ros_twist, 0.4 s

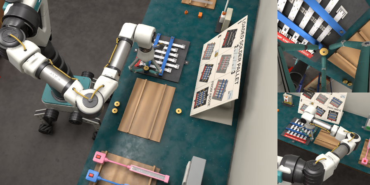R 548 -43 9, 0 1 -100, 2 -100 -1, 37, tips 0 -25 168, 22 13 167, -21 12 167. Base. Camera 674 -793 1253, -10 45 -89, 99 15 -4

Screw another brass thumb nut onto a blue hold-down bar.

twist: {linear: {x: -0.045, y: -0.080, z: 0.061}, angular: {x: 0.00, y: 0.00, z: 0.69}}
gripper: {position: 0.038}
thumb: {thumb_x: 0.000, thumb_y: 0.000, thumb_z: 0.000}
index: {index_x: 0.000, index_y: 0.000, index_z: 0.000}
middle: {middle_x: 0.000, middle_y: 0.000, middle_z: 0.000}
cmd_vel: {linear: {x: 0.000, y: 0.000}, angular: {z: 0.000}}
